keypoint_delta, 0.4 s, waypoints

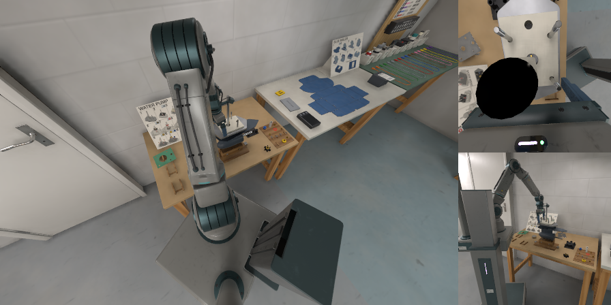R -51 605 595, 13 99 6, 48 -1 -88, 110. Base. Head -59 55. Camera 871, 0 82 57, 100 0 0

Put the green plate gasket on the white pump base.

R438469476499499506501501497 B500500500
